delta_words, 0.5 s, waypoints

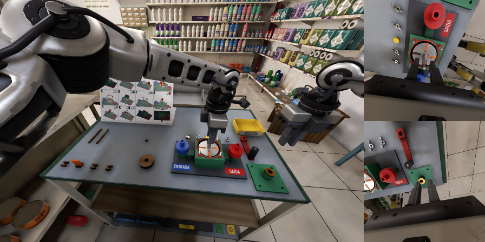R 336 289 264, 0 100 -1, 100 0 -9, 18. L 104 314 307, 0 100 1, -8 1 -100, 26. Base. Head -3 38. Camera 452, 0 62 79, 100 0 0

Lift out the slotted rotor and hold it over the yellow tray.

R right 0 L down 2 tipaway 0 close 26 B500500500 E500499
